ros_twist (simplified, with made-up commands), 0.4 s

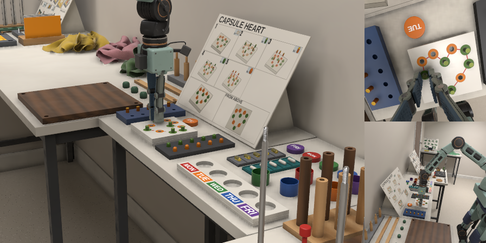R 565 -11 44, 0 0 -100, -8 -100 0, 16. Base. Camera -197 -1340 535, 51 80 -32, 84 -54 0

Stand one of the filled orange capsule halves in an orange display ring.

twist: {linear: {x: 0.013, y: 0.015, z: 0.048}, angular: {x: 0.00, y: 0.00, z: 0.00}}
gripper: {position: 0.016}
cmd_vel: {linear: {x: 0.000, y: 0.000}, angular: {z: 0.000}}
